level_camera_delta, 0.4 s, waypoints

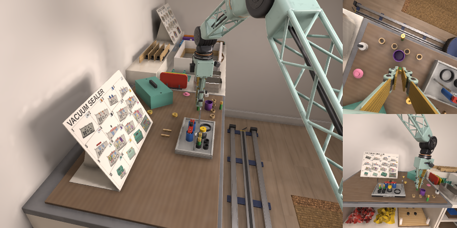R 160 606 1055, 0 100 0, 6 0 -100, 13. Base. Camera 674, 1 55 84, 100 -2 0

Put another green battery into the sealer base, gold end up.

R500395494500500500497 B500500500
